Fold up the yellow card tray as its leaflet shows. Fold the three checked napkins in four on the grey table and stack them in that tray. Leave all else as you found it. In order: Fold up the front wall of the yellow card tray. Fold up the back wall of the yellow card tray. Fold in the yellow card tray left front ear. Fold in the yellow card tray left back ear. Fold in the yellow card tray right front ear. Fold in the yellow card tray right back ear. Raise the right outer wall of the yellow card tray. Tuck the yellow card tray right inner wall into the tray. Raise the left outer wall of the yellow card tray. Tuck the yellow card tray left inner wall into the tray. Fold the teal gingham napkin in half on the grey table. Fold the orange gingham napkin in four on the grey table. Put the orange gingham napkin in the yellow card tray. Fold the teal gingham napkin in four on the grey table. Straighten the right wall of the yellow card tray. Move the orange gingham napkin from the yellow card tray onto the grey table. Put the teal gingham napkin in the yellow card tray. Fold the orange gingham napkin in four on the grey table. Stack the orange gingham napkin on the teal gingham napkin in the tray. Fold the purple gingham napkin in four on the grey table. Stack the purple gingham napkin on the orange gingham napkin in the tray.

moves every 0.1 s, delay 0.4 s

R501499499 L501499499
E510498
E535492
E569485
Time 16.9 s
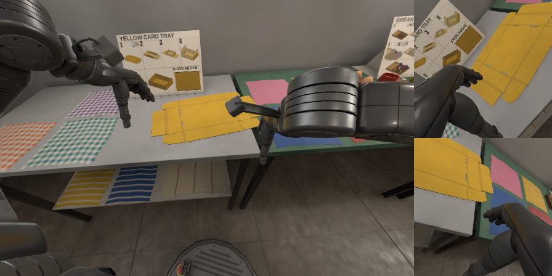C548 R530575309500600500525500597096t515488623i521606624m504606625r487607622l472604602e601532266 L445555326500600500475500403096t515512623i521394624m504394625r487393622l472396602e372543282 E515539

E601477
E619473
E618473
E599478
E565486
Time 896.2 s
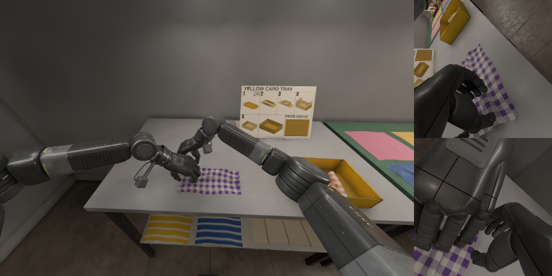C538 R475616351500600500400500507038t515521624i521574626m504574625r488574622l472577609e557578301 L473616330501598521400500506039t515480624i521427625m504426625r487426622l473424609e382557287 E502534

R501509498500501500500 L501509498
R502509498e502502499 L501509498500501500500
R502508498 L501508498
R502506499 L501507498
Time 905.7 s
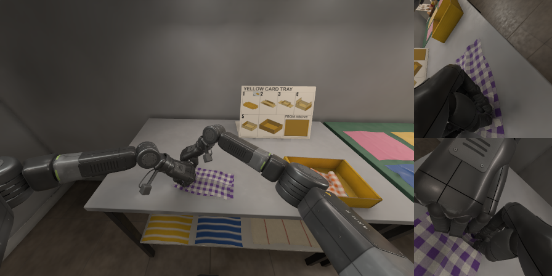C538 R475626350500600500400500508000t516538625i521551626m505547625r488547621l472549609e557582300 L474626330502598520400500508004t507485625i519470616m505462620r487453622l473451610e383562288 E502534

hold
hold
Lt500499500
L501497499
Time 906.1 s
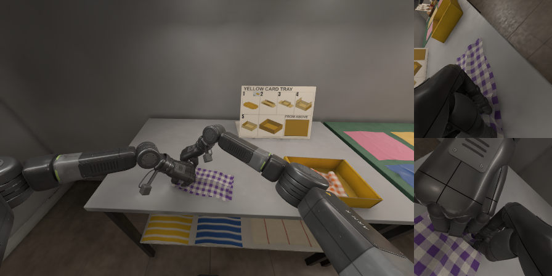C538 R475626350500600500400500508000t516538625i521551626m505547625r488547621l472549609e557583300 L473626330502598520400500508021t507502623i519471615m505462620r487453622l473451610e383562288 E502534

L501493499
L501490499
L500490499
L501492500
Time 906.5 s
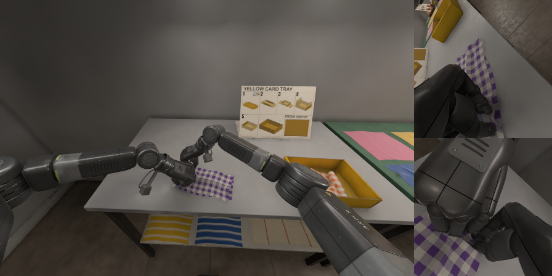C538 R475626350500600500400500508000t516538625i521551626m505547625r488547621l472549609e557583300 L474626330502598520400500508016t507498624i519471615m505462620r487453622l473451610e383562288 E502534

hold
hold
hold
R501499499
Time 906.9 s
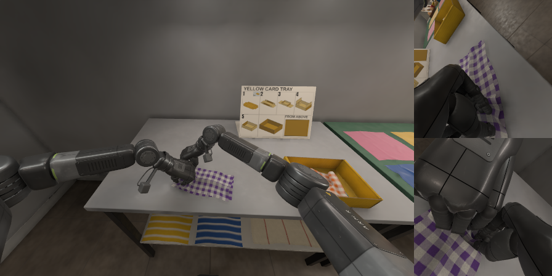C538 R475626350500600500400500508000t516538625i521551626m505548625r488547621l472549609e557583300 L473623330502598520400500508016t507497624i519471615m505462620r487453622l473451610e383561288 E502534

hold
hold
hold
hold
L499498499t508472501i502484507m499480505r499482501l499491500
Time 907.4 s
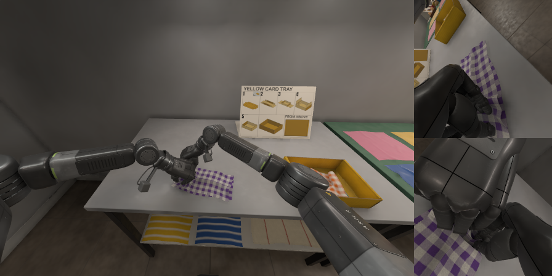C538 R475626350500600500400500508000t516538625i521551626m505547625r488547621l472549609e557582300 L474623330502598520400500508016t507497624i519471615m505462620r487453622l473451610e383561288 E502534

L498498500500501499500t508478500i502464510m499472505r499477501l499477501
L496498500t507488500i502462509m499473504r499474501l500478500
L494499501501502499500t502501499i500475504m501486501r501487499l501486500
L493498501501502498500i500485501m500490501r502494498l501493499
L493498501501502498500l500495499
L493497500501502498500
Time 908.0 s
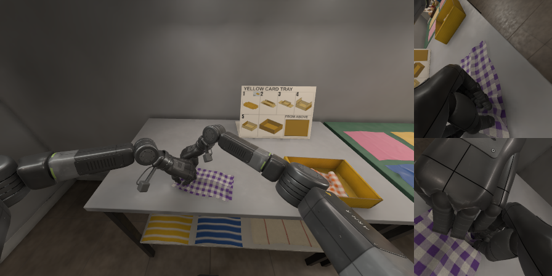C538 R475626350500600500400500508000t516538625i521551626m505547625r488547621l472549609e557582300 L473622330502598520400501508013t513479625i520457622m503446624r486440623l471442610e382561287 E502534

L493498500m500498500
L493499501500501499500
L495501501500501499500
L498504500500501499500
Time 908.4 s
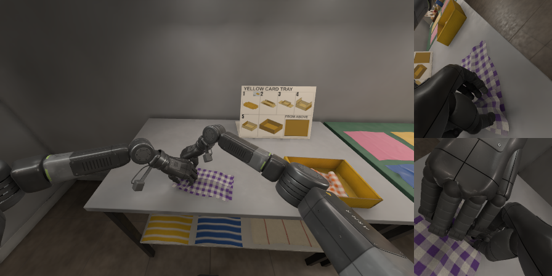C538 R475626350500600500400500508000t516538625i521551626m505547625r488547621l472549609e557582300 L470622331505598521401503511037t515480624i521428626m504428626r488426621l473426610e380562285 E502534

L500505499
L501505499
L501503499
hold
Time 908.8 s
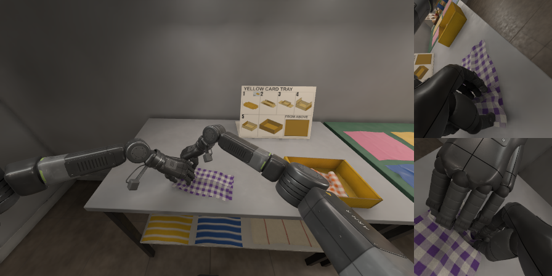C538 R475626350500600500400500508000t516538625i521551626m505547625r488547621l472549609e557582300 L468622331507597522401505512039t515480624i521426626m504426626r488426621l472424609e378563283 E502534

hold
hold
L501500499
L501501500
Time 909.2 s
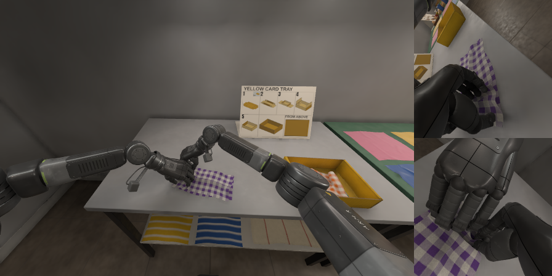C538 R475626350500600500400500508000t516538625i521551626m505547625r488547621l472549609e557582300 L467624331508597522401505513039t515480624i521426626m504426626r488426621l472424609e378564283 E502534

L501502500
L501502500
L501503500
L501503500
L501503500
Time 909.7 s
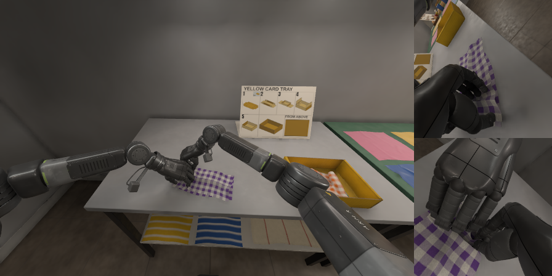C538 R475626350500600500400500508000t516538625i521551626m505547625r488547621l472549609e557582300 L467625332508597522401505513039t515480624i521427626m504426626r488426621l472424609e379564283 E502534

hold
Lt501500501
Lt502500501
hold
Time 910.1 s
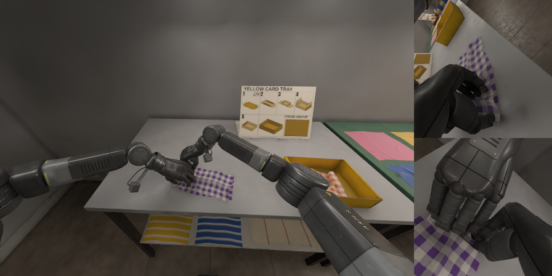C538 R475626350500600500400500508000t516538625i521551626m505547625r488547621l472549609e557582300 L468626332508597522401505513039t514480624i521427626m504426626r488426621l472424609e379565284 E502534

hold
Lt501497500i500504500m500503500r500502500l500503500
L501503499500500500500t501495500i500506500m500506500r500504500l500506500
L501502499500500501500i500506500
Lt501495500i500506500m500506500r500504500l500505500
L501502498500501501500t501495500i500506500m500506500r500504500l500505500
Lt501495500i500506500m500506500r500504500l500505500
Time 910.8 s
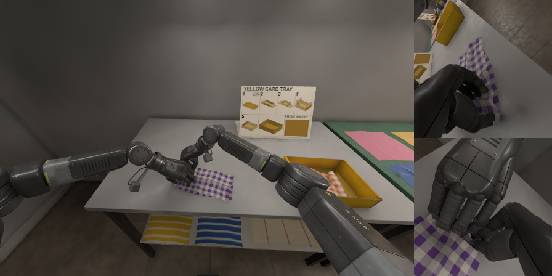C538 R475626350500600500400500508000t516538625i521551626m505547625r488547621l472549609e557582300 L467626332508597522401505513036t514479624i521428626m504428626r488427621l472425609e379565284 E502534

L500503498500500500500t501495500i500507500m500506500r500504500l500505500
Lt501495500i500507500m500506500r500504500l500505500
L499503499499500499500t501495500i500507500m500506500r500504500l500505500
Lt500495500i500508500m500506500r500504500l500505500
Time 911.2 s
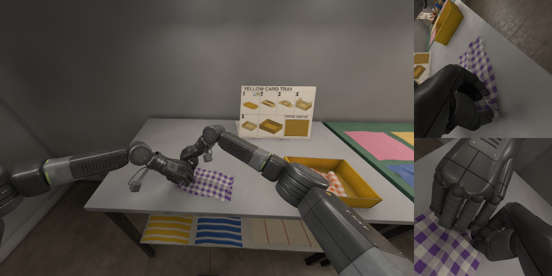C538 R475626350500600500400500508000t516538625i521551626m505547625r488547621l472549609e557582300 L468626332507597522401504513025t514474624i521434626m504434626r488431621l472431609e379565284 E502534

L499503499500500499500t500495500i501508499m500506499r500504500l500505500
L499503499500500499500t500495500i501509499m500506500r500504500l500505500
Lt500494500i500508498m500506500r500504500l500505500
Lt501494500m500506500r500504500l500505500
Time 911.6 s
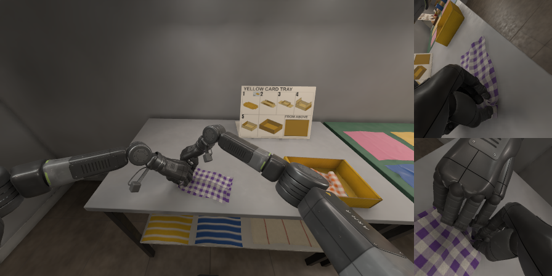C538 R475626350500600500400500508000t516538625i521551626m505547625r488547621l472549609e557582300 L468626332508597522401505513010t515468625i520442626m504443626r488437621l472438609e379565284 E502534

L500504499t501492499i499502499m500505499r500504500l500505500
Lt502489497i499507498m501505498r500507500l500506500
L500503499t504474490i498515494m501509496r500509500
Lt506462481i498521490m502512493
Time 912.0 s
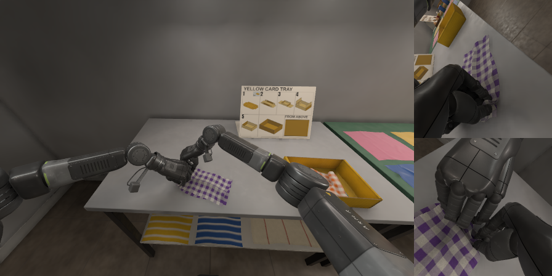C538 R475626350500600500400500508000t516538625i521551626m505547625r488547621l472549609e557582300 L468625332510597522401507513001t514464625i522448626m504448626r488441621l472444609e379566283 E502534

L500503499t507459478i499524488m502514492
hold
hold
Lm503513493
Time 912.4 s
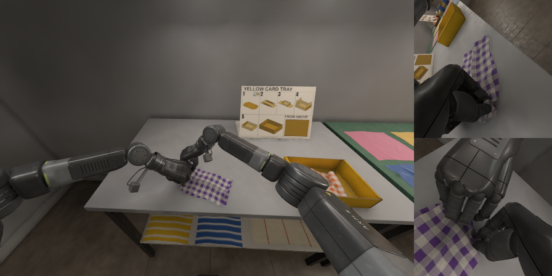C538 R475626350500600500400500508000t516538625i521551626m505547625r488547621l472549609e557582300 L468626332509597522401507513000t512463625i518449626m503450627r488450622l472451609e379566283 E502534

hold
R501497499 L500500498
R501493499 L500496498
R501487500 L500490499
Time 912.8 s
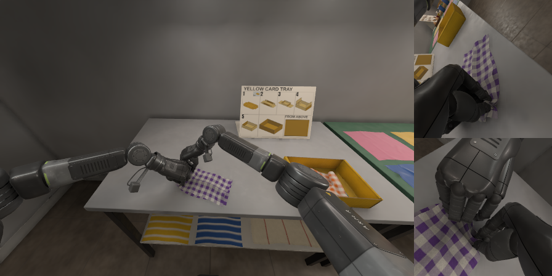C538 R475626350500600500400500508000t516538625i521551626m505547625r488547621l472549609e557582300 L468626332510597522401507513000t513461625i521450626m502451626r488453621l472451609e379566283 E502534

R501481500 L500483499
R501477499 L502477498
R501474499501501501500 L504475498500500502500
R502474499500503502500 L505474498500501503500
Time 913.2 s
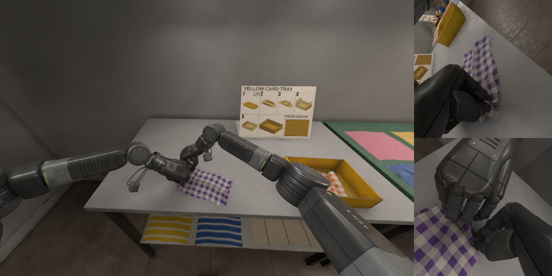C538 R475624350501600500400501508000t516538625i521551626m505547625r488547621l472549609e557582300 L468625332509597522401507513000t513461625i521450626m504450627r488453621l472451609e379565283 E502534

R502473499500504503500 L506474498500501504500
R502474499500503502500 L507474497500501504500e507484508
R501474499500503502500 L508475497501502505500e507483508
R501474499500503502500 L507475497501502505500e508484508
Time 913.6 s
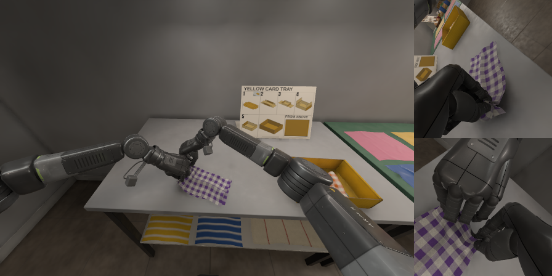C538 R475616350500600501400500509000t516538625i521551626m505547625r488547621l472549609e558579301 L468616332508597522401505514000t513461625i521450626m504450627r488453621l472451609e378562283 E502534

R501474499500504502500 L506475498500501505500e509485508
R501474499500502503500 L505474498500500504500
R500473499501500504500 L504474498500499504500
R499474498501498504500 L503474498501498504500
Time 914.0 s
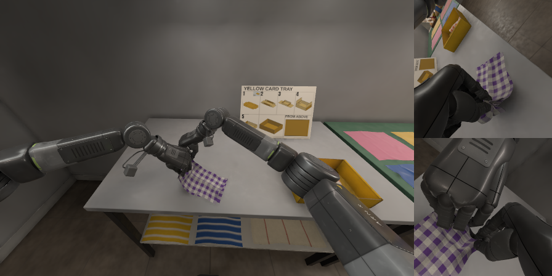C538 R475605350497600501401497514000t516538625i521551626m505547625r488547621l472549609e560575302 L470606331503597522401499516000t513461625i521450626m504450627r488453621l472451609e380556286 E502534

R498474498501497504500 L501473499501497505500
R498474498500496505500 L500473499501497505500
R498474499500496505500e498489502 L500474498500497505500
R498475499500497505500 L501475498500497504500
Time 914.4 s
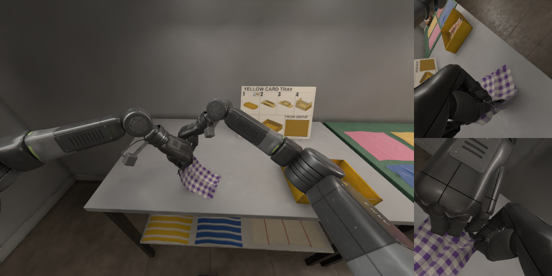C538 R475597350493600501402493516000t516538625i521551626m505547625r488547621l472549609e561571303 L472598331498597522401494516000t513461625i521450626m504450627r488453621l472451609e383551288 E502534

R498475498501497504500 L501474499500496504500e506482502
R498475498501497504500 L500474499501497505500e507481501
R498474498500497504500 L500474498501497505500e509481502
R498475498500497504500 L500475498500497505500e508485502
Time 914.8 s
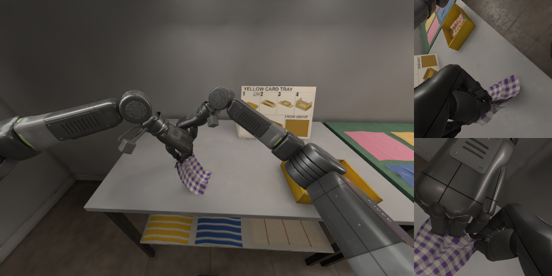C538 R474585350486599501402486511000t516538625i521551626m505547625r488547621l472549609e561568303 L471587330490597523402487511000t513461625i521450626m504450627r488453621l472451609e385545289 E502534

R498475498500497505500 L500475499500497504500e507485501
R499480499501497504500 L500480499500497504500
R499483499501498503500 L501483498501498503500
R500490498 L501490498
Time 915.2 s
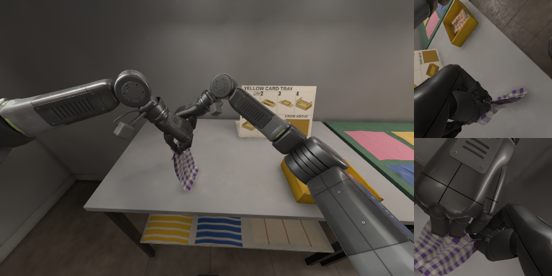C538 R473577350482598501402482507000t516538625i521551626m505547625r488547621l472549609e559563304 L471578330484596523402482507000t513461625i521450626m504450627r488453621l472451609e388537289 E502534

hold
R501498499
hold
hold
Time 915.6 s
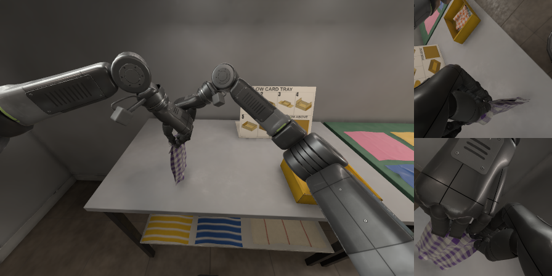C538 R471568350476597501403476503000t516538625i521551626m505547625r488547621l472549609e558561304 L470569330478595523403476503000t513461625i521450626m504450627r488453621l472451609e390532290 E502534

hold
hold
hold
hold
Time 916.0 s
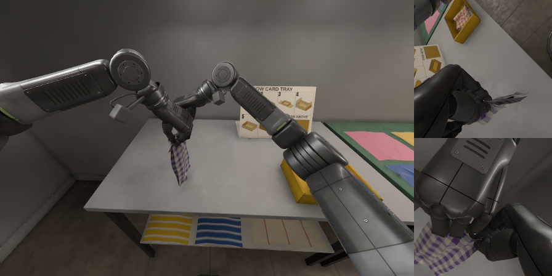C538 R471568350476597501403476503000t516538625i521551626m505547625r488547621l472549609e558560304 L470569330478595523403476503000t513461625i521450626m504450627r488453621l472451609e390532290 E502534

hold
hold
hold
hold
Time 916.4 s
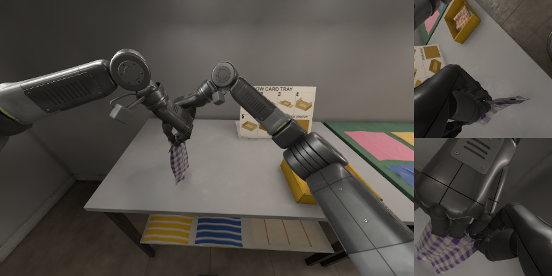C538 R471568350476597501403476503000t516538625i521551626m505547625r488547621l472549609e558560304 L470569330478595523403476503000t513461625i521450626m504450627r488453621l472451609e390532290 E502534

hold
hold
hold
hold
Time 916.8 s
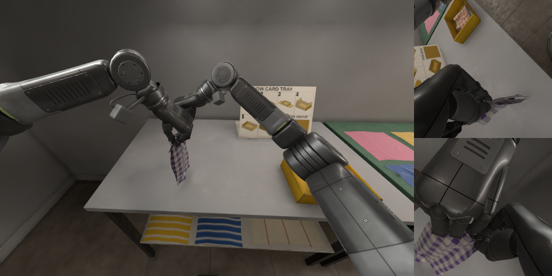C538 R471568350476597501403476503000t516538625i521551626m505547625r488547621l472549609e558560304 L470569330478595523403476503000t513461625i521450626m504450627r488453621l472451609e390532290 E502534

hold
hold
hold
hold
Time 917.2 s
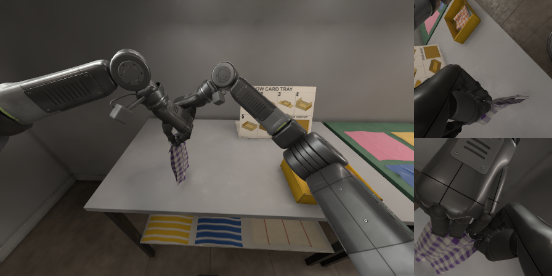C538 R471568350476597501403476503000t516538625i521551626m505547625r488547621l472549609e558560304 L470569330478595523403476503000t513461625i521450626m504450627r488453621l472451609e390532290 E502534

hold
hold
R501501499500498501500 L502500499500498501500
R500503499500496502500 L503502499500496501500
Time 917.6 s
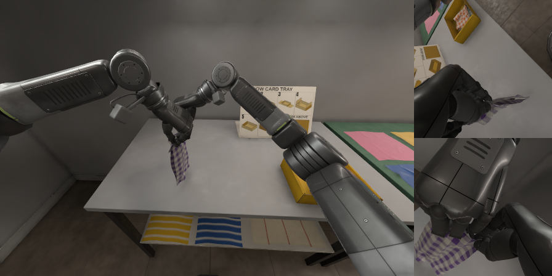C538 R471568350476597501403476503000t516538625i521551626m505547625r488547621l472549609e558560304 L470569330478595523403476503000t513461625i521450626m504450627r488453621l472451609e390532290 E502534

R499506499500494502500 L504505499500495502500
R499508499500493502500 L505506499500493502500
R500510499500492502500 L506508499501492502500
R503511498500493502500 L507508499501492502500
R508511499500495501500 L510510499500495502500
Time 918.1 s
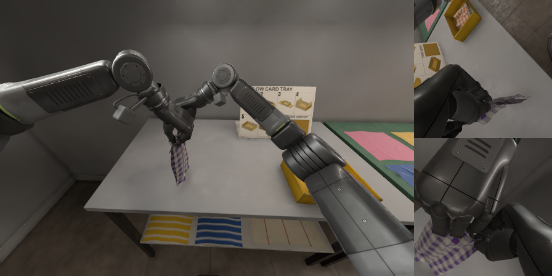C538 R471569350475597500403475500000t516538625i521551626m505547625r488547621l472549609e557561304 L470569330476595522403475500000t513461625i521450626m504450627r488453621l472451609e391532290 E502534

R512511499 L512509499
R514509499 L513509498
R514509498 L513509498
R514508498500501499500 L514509498e508499505
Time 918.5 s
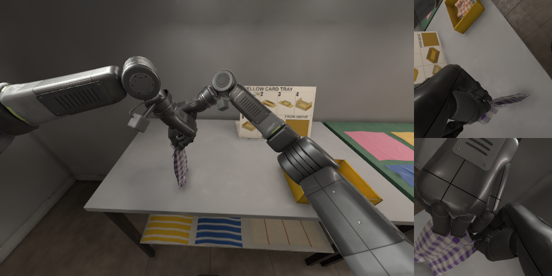C538 R471573349472596498404472490000t516538625i521551626m505547625r488547621l472549609e555564304 L472573330471594520404473490000t513460625i521450626m504450627r488453621l472451609e393531291 E502534

R515507499 L514508499501501499500
R515506498500502499500 L515506499
R515507498500502498500 L514507498500501498500
R515506498 L514507498500502498500
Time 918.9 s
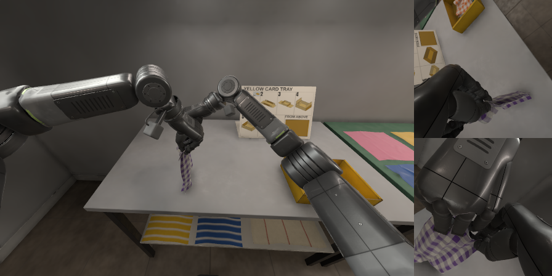C538 R476578349473596497404472489000t516538625i521551626m505547625r488547621l472549609e558567304 L477577330471594519405472490000t513460625i521450626m504450627r488453621l472451609e396532294 E502534

R515506499500501498500 L514507498500502498500
R515506499500502498500 L514506499500502498500
R515507499 L514506499
R515507498500502499500e513502497 L514507498501502498500
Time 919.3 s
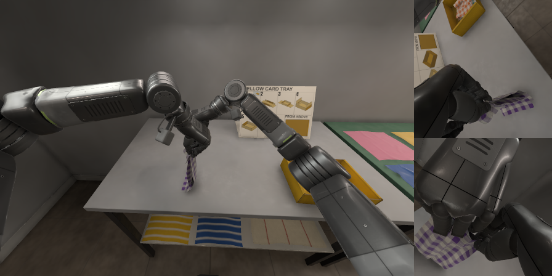C538 R482581349475597498404475492000t516538625i521551626m505547625r488547621l472549609e563570302 L483580330473594520404474491000t513460625i521450626m504450627r488453621l472451609e399532296 E502534

R514507498500502498500 L513508498501502498500
R514507498 L513508498500502498500
R513509499500501498500 L513508499500501498500
R513509499500501498500 L513509499500501498500
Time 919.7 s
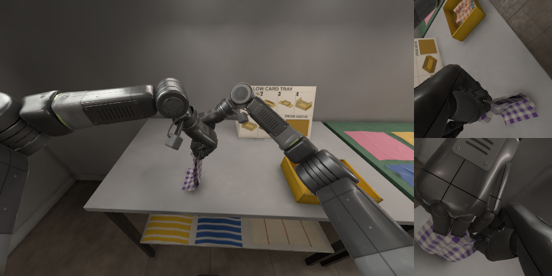C538 R487584349477597498403477494000t516538625i521551626m505547625r488547621l472549609e568572301 L488583330475595520403476493000t513460625i521450626m504450627r488453621l472451609e403533298 E502534

R513509499500502498500 L512509498501502498500
R513508498500502498500 L512509498501502497500
R513508498501501498500 L512509498
R513508498501501498500 L512509498500501498500e508503504
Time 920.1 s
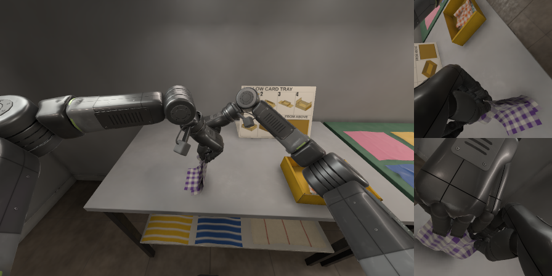C538 R493588349479598499402479496000t516538625i521551626m505547625r488547621l472549609e573573300 L494587330478595521402479495000t513461625i521450626m504450627r488453621l472451609e405536300 E502534

R513509499500501498500 L512509499500502498500
R513509499500502497500 L512509499500502497500
R512509499500501497500 L511509499
R512509499500501497500 L511509499500501497500
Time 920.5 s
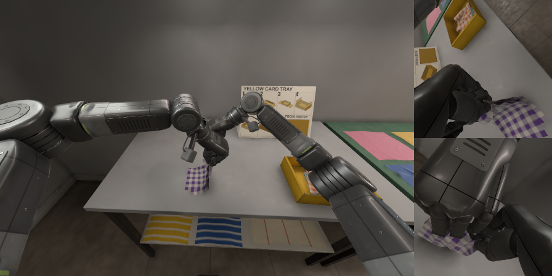C538 R498591349482598500402482498000t516538625i521551626m505547625r488547621l472549609e577575298 L499591329482596522402482497000t513461625i521450626m504450627r488453621l472451609e408538302 E502534

R513509499500501498500 L511509499
R513510498500501498500 L511510499500501497500
R512509498500501498500 L512509498500501497500
R512509499500501497500 L512509498500501497500
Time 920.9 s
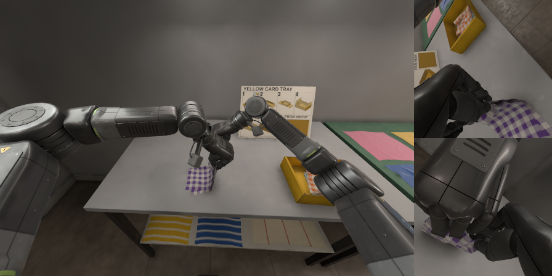C538 R503596349485599500401485500000t516538625i521551626m505547625r488547621l472549609e580576296 L503596329485596522401485499000t513461625i521450626m504450627r488453621l472451609e411541304 E502534

R511509499500501497500 L511509498501501498500
R511509499500501497500 L510509499501501498500
R510508498500501498500 L509508499500501498500
R508506499500501498500 L508506499500501498500
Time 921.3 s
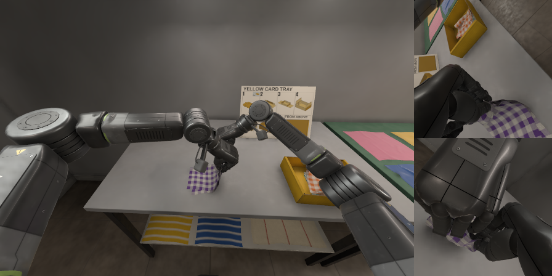C538 R509600348488599500401488501000t516538625i521551626m505547625r488547621l472549609e583578294 L508600329489597522401489501000t513461625i521450626m504450627r488453621l472451609e413544305 E502534

R506504499 L506504499500500498500
R503501499 L503502499
hold
hold
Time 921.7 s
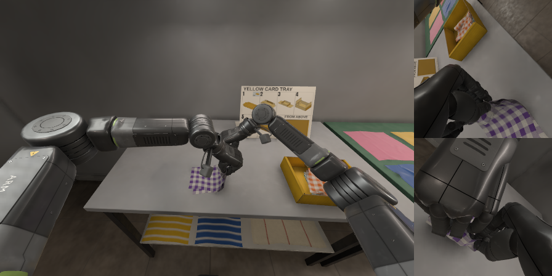C538 R513604348492600500400492503000t516538625i521551626m505547625r488547621l472549609e586579293 L513604329492597522400491502000t513461625i521450626m504450627r488453621l472451609e416547306 E502534

hold
hold
hold
R498499499 L498499499
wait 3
R497499499 L497499499
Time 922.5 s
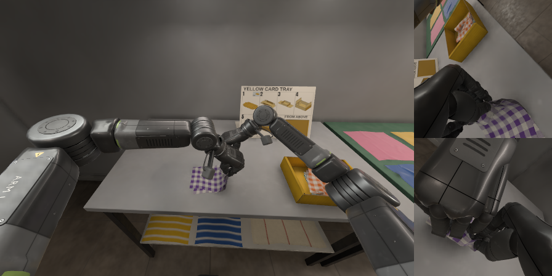C538 R515605348493600500400493503000t516538625i521551626m505547625r488547621l472549609e587579292 L514605329493597523400492502000t513461625i521450626m504450627r488453621l472451609e417548307 E502534

R494499499 L494499499
R491499499500500501500 L490499499500500501500
R489499499 L488499499e494497498
R487500499500500502500e495500503 L487499499500500502500e492496497
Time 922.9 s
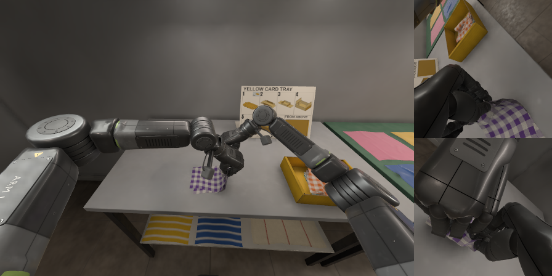C538 R514605348493600500400493503000t516538625i521551626m505547625r488547621l472549609e586579292 L514605329493597523400493502000t513461625i521450626m504450627r488453621l472451609e417548307 E502534

R486500499 L486500499e492497497
R486500499501500502500 L486500499500501502500
R485501499500500502500 L486502498500501502500
R486503499500500503500 L486503499500500502500
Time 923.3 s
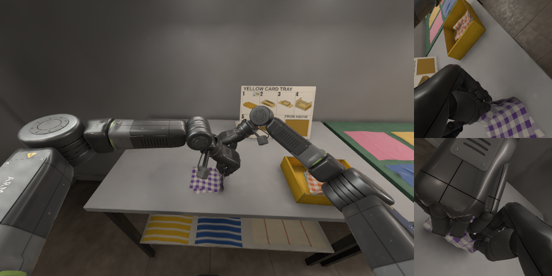C538 R511605348492600500400492503000t516538625i521551626m505547625r488547621l472549609e585580293 L510605329492597523400491502000t513461625i521450626m504450627r488453621l472451609e414548306 E502534

R487503499500500503500 L486504499500500503500
R487505499501500503500 L487504499500500503500
R487504499501500503500 L488504499500500503500
R487505499500500503500 L487505499500500503500
